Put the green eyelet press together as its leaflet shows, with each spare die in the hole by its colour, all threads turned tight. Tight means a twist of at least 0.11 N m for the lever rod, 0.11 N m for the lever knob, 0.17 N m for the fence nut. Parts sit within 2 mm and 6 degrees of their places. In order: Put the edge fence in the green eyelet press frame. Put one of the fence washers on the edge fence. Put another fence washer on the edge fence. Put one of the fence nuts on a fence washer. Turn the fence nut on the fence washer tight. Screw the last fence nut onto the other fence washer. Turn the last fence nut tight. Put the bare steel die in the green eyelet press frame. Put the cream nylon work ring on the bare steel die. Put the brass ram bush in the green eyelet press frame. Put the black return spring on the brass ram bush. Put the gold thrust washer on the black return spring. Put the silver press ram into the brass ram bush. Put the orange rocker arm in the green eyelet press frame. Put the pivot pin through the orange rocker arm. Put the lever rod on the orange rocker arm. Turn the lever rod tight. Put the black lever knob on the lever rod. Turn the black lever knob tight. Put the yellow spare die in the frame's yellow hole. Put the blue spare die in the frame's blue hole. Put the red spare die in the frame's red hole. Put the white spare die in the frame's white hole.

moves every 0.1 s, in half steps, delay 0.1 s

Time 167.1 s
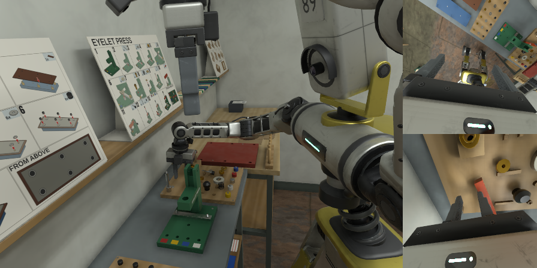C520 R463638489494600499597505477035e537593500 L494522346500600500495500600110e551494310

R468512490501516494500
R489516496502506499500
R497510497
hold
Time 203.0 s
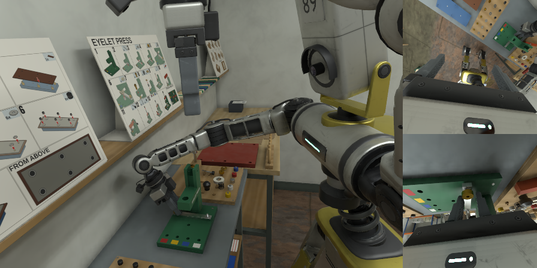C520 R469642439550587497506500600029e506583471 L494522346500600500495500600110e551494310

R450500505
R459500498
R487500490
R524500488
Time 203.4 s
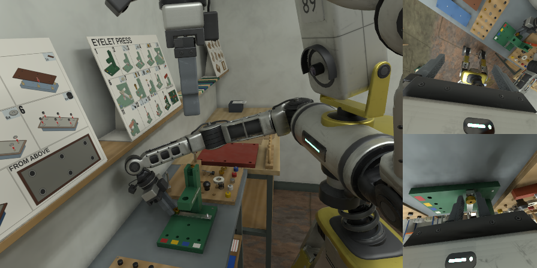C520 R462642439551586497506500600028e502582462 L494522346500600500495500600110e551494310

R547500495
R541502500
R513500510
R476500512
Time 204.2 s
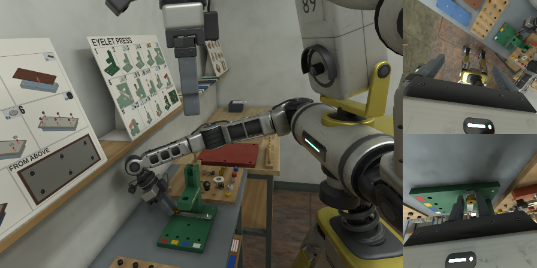C520 R462642439550586497506500600028e502582462 L494522346500600500495500600110e551494310

R547500495e524506561
R541500502e522506552
R516500510e511500522
R476500512
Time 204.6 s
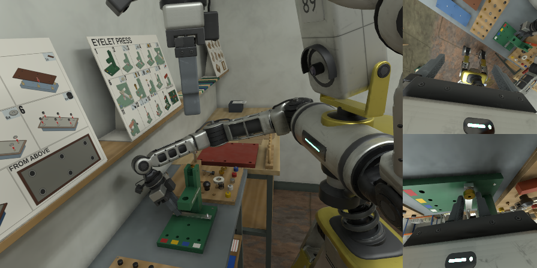C520 R469642439550587497506500600028e506583470 L494522346500600500495500600110e551494310

R453500505
R461500496
R487500487
R524500488
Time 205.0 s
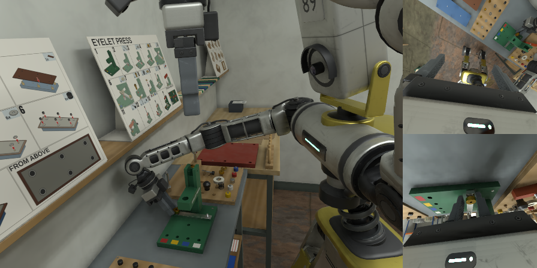C520 R462642439550586497506500600028e502581462 L494522346500600500495500600110e551494310

R546500493
R527500498
R495500504499500498472
R485500504
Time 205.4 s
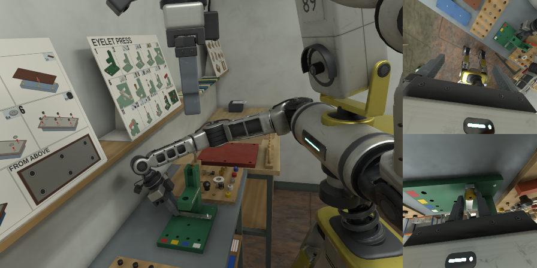C520 R467642438550587497506500600028e505583469 L494522346500600500495500600110e551494310

hold
hold
hold
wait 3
R492500499500526503500
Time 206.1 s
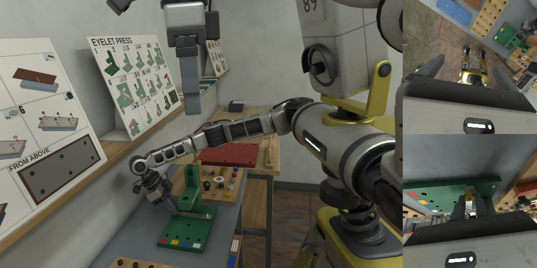C520 R466642439551586497505500600022e504582467 L494522346500600500495500600110e551494310

R492500499500550503500
R492500499500564503500
R492500499500568503500
R494500499501572502500e532506557
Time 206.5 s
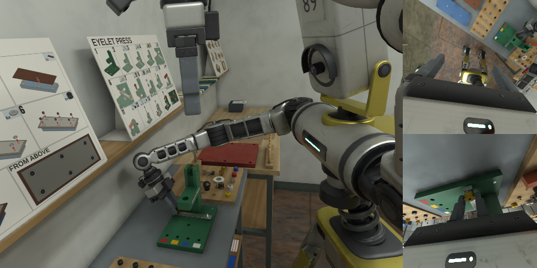C520 R466642439548586484532500595023e507584472 L494522346500600500495500600110e551494310

R497500500501570502500
R499500498500560500500
R499500498500546500500
R499500498500526500500
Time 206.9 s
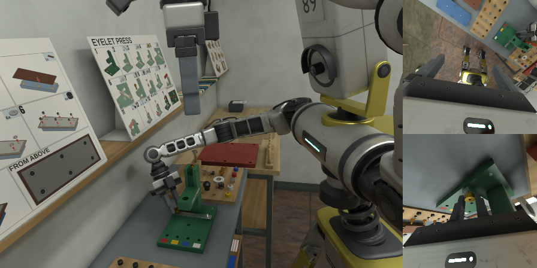C520 R465642439533587462576500565024e514586483 L494522346500600500495500600110e551494310

hold
hold
R499500498500516500500
R499500498500532500500
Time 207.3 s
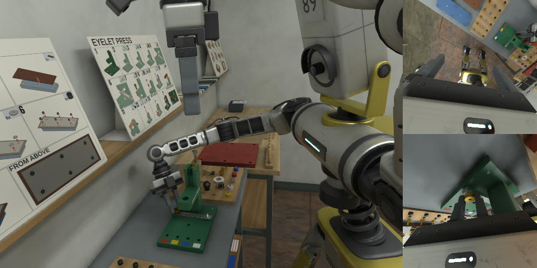C520 R465642439529587460581500559023e516586486 L494522346500600500495500600110e551494310

R497500500500536500500
R497500500500532500500
R498500501500522500500
hold
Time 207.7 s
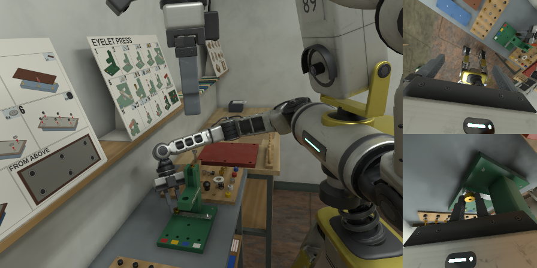C520 R465642438520587454592500539023e521587490 L494522346500600500495500600110e551494310

hold
hold
hold
R500500500500502500510
R500500500500502500509
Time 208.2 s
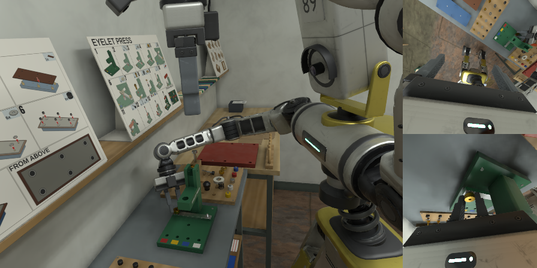C520 R465642438519587454593500538024e521587491 L494522346500600500495500600110e551494310

hold
hold
R498494507
R496482517504498502500
R501478538510498502500
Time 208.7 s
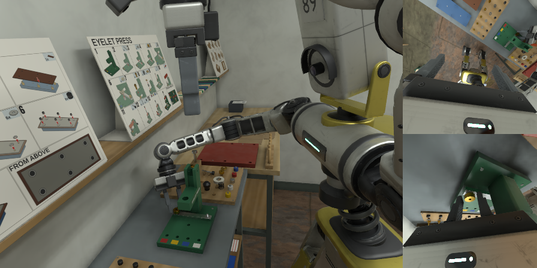C520 R465641439518587454593500537032e522587491 L494522346500600500495500600110e551494310

R515488565515496506500e522474533
R532494583519498507503
R550490586523502509500
R563486583526504510500
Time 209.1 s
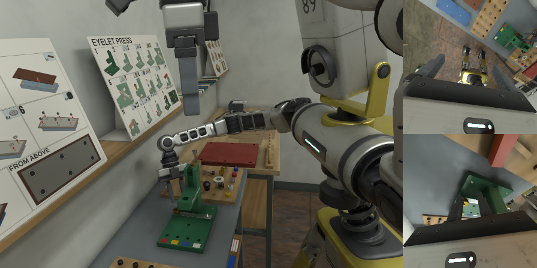C520 R468638451515592463592500539035e527582498 L494522346500600500495500600110e551494310

R572482578527506511500
R576482572530506511503
R577482571533506512500
R579484570536506512500
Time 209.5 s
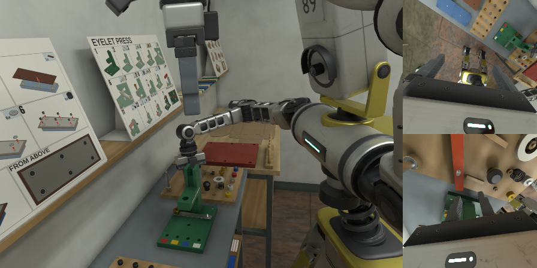C520 R483635468506598482594501535038e544573510 L494522346500600500495500600110e551494310

R580486571539502512500
R578492576543498514503
R575498581547494516500
R565506581548488517500
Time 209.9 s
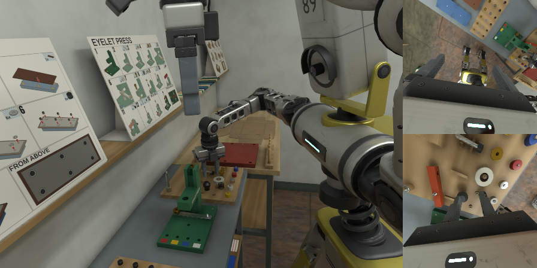C520 R500632484495599511594501533041e562563516 L494522346500600500495500600110e551494310

R551516577548482517500
R533522561538484515500
R512524539522490511500
R498520520509496505500
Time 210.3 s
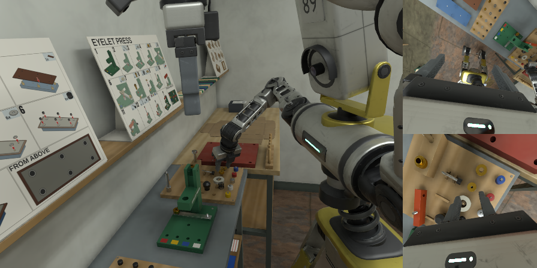C520 R511635499480589541590500543041e574555516 L494522346500600500495500600110e551494310

R498510507504498502500
hold
hold
hold
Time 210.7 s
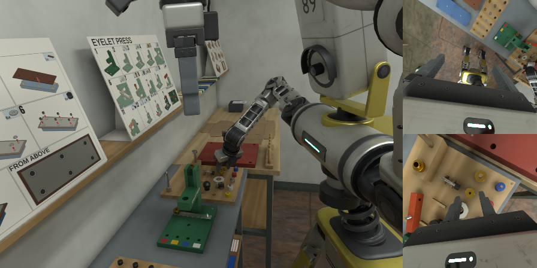C520 R511637502477586545589500545041e573555516 L494522346500600500495500600110e551494310

hold
R495512507
R493522514
R493524514
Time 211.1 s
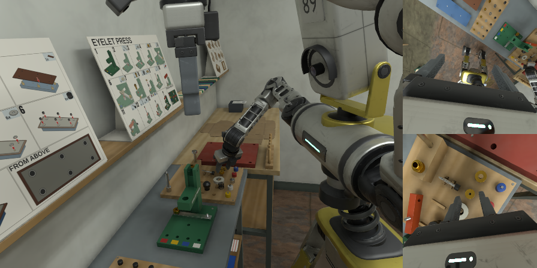C520 R510639503477586545589500545041e573555516 L494522346500600500495500600110e551494310

R495520509
R498512504
hold
hold
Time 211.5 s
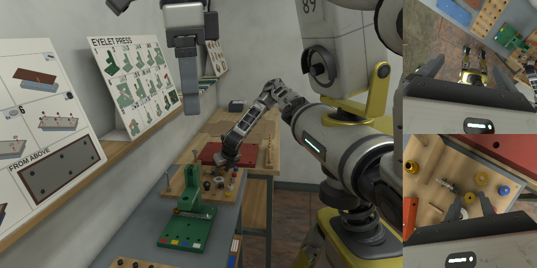C520 R510642505477587545589500545041e571557516 L494522346500600500495500600110e551494310

R500500500500500500460
hold
hold
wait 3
R499488496500496500500
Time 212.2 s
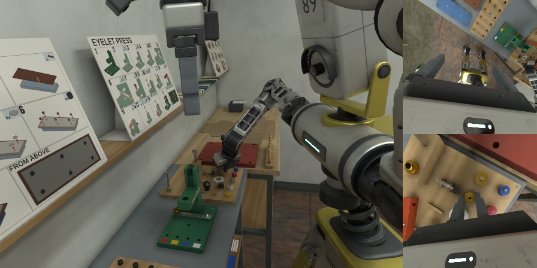C520 R510642505477587545589500545024e571557516 L494522346500600500495500600110e551494310

R497476487500490500500
R487478453496474498500
R478488420492458494500
R471492396490452490500
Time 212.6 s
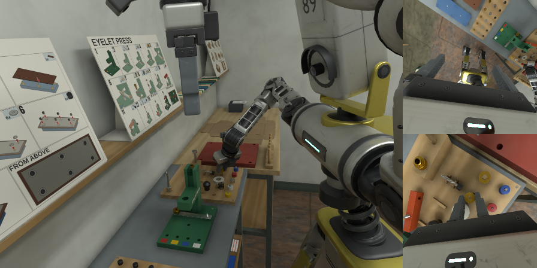C520 R508639500474587541585500553024e572555516 L494522346500600500495500600110e551494310

R469490388486450486500
R470488385484452484500
R470488385487454485500
R471490384493454488500e422556484
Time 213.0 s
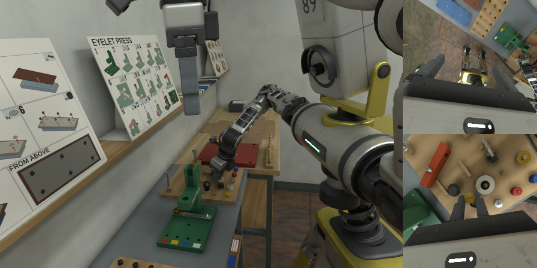C520 R502637477471593523560500580024e564563516 L494522346500600500495500600110e551494310

R471492384496454493500e413550476
R474494387500454503500e415550466
R477496387503454513500e423552463
R479496390504454523500
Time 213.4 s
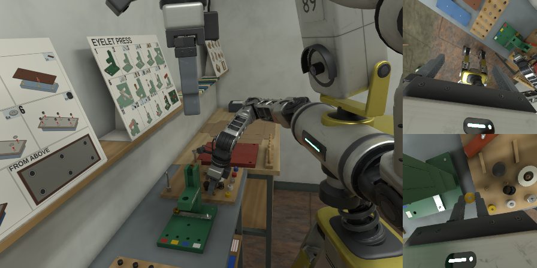C520 R496635453470595510530500595024e546575511 L494522346500600500495500600110e551494310

R481498402503456529500
R489508434501466523500
R496514467499478514500
R498512488
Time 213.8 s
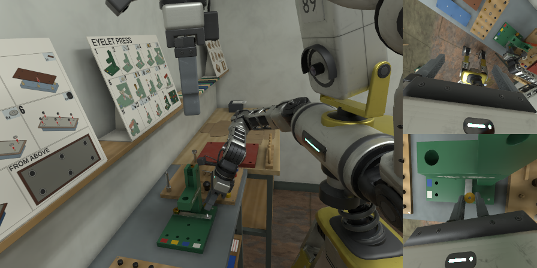C520 R492635433452588500500500600024e535584503 L494522346500600500495500600110e551494310

R499504498500498503500
hold
hold
R501500502
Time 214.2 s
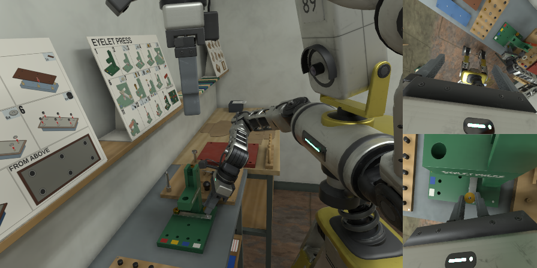C520 R492636431450586498495500600024e535585503 L494522346500600500495500600110e551494310

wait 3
R500504500
R500508500500500503500
R500510500
R501512502
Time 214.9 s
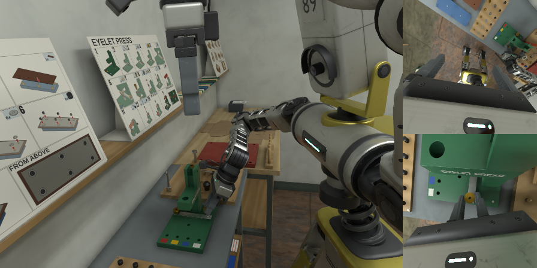C520 R492637431449586498495500600024e536585503 L494522346500600500495500600110e551494310

R501516502
R500516500
R500510500
hold
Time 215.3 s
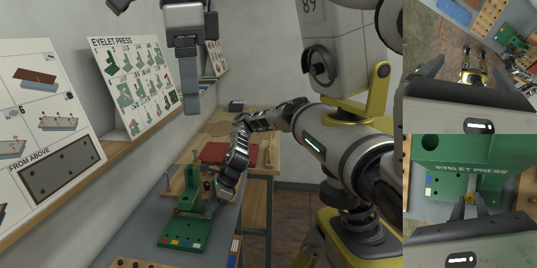C520 R492640431449586498495500600024e537587503 L494522346500600500495500600110e551494310

hold
R498504501500520500500
R498504501500540500500
R498504501500550500500
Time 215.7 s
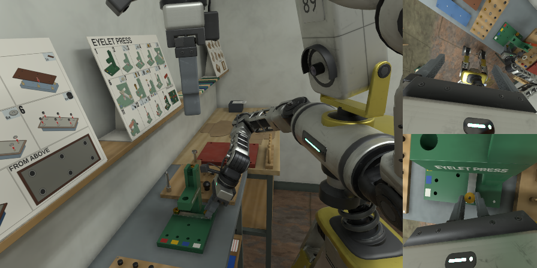C520 R492640431448586500500500600024e536588502 L494522346500600500495500600110e551494310

R498502501500552500500e464532457
R498502501500548500500
R500502500500540500500
R500502500500524500500
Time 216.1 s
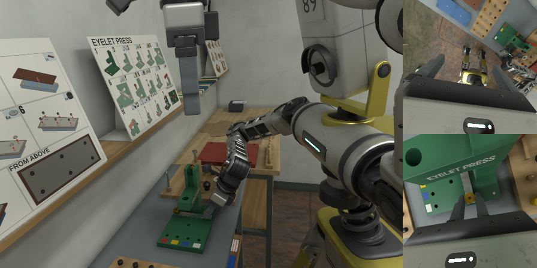C520 R492640432452586518536500593024e529595493 L494522346500600500495500600110e551494310

hold
hold
R500502500499500498510
R500502500499500498504
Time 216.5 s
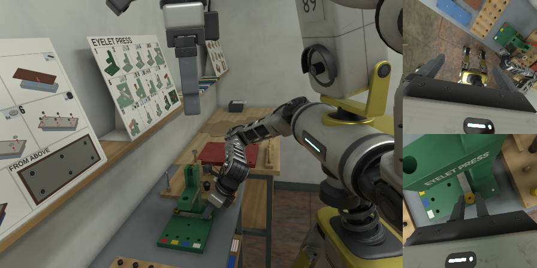C520 R492640432454585524545500589024e527597490 L494522346500600500495500600110e551494310

R497502503
R485504504
R478506502500500497500
R504504492500496497500
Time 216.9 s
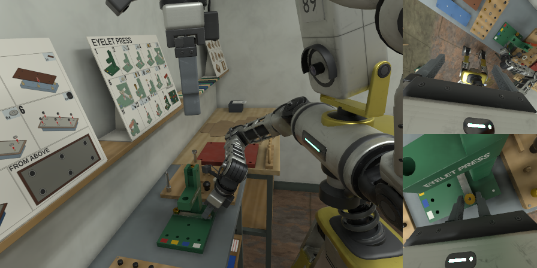C520 R491641432454586523546500589028e527597490 L494522346500600500495500600110e551494310

R535502479499492498500
R538500487497490500500
R518500506498490501500
R481500521500490500500
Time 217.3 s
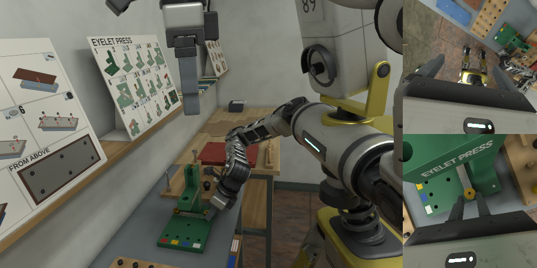C520 R495642430455587521542500591028e528598490 L494522346500600500495500600110e551494310

R457500520500488500500
R459500510500490500500e497478513
R483500496500492500500
R519500482500490500500
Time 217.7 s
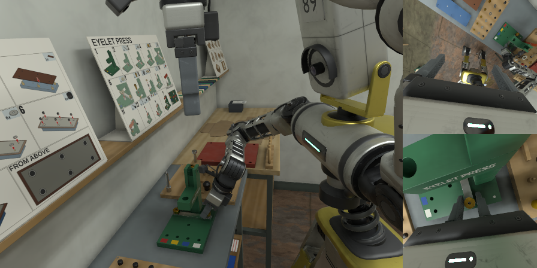C520 R489642433453587517534500594028e530594494 L494522346500600500495500600110e551494310

R544500481501490502500
R540500492500490500500
R515500508500490500500
R478500518500490500500
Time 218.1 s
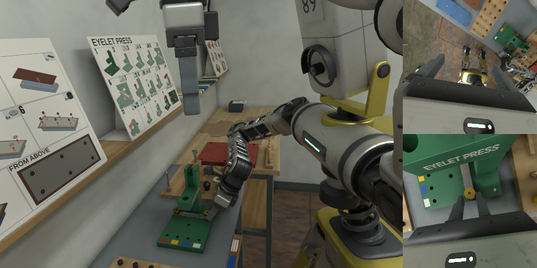C520 R495642430452586514527500596028e530595495 L494522346500600500495500600110e551494310

R455500514500490500500
R458500506502490499500
R484500493500490500500
R521500485500490500500
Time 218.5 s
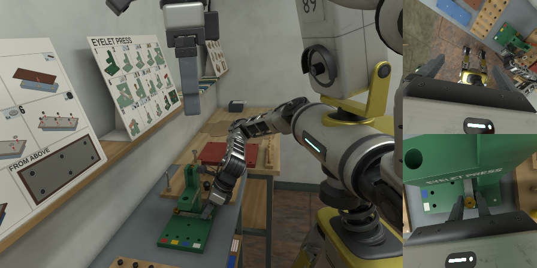C520 R489642432451587510519500598028e532591497 L494522346500600500495500600110e551494310

R548500489500490500500
R540500501500490500500
R515498511500490500500
R476500512500490500500e506474516
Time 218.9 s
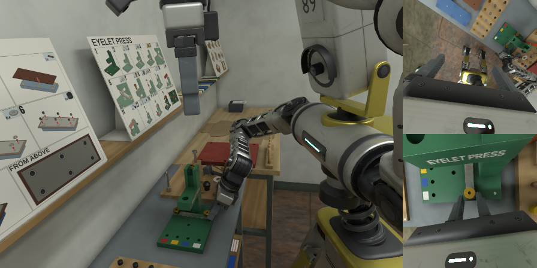C520 R495642431450587506512500599028e534592499 L494522346500600500495500600110e551494310

R451500507500490500500
R459500500
R487500490
R522500489
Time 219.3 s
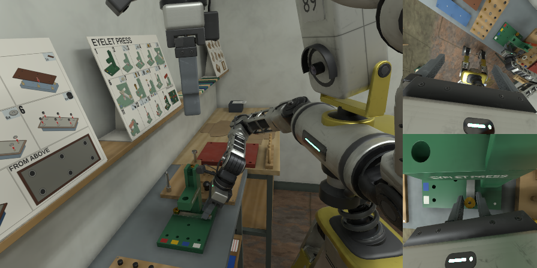C520 R489642432450587503506500600028e534588500 L494522346500600500495500600110e551494310

R547500495
R539500504
R512500511
R476500512
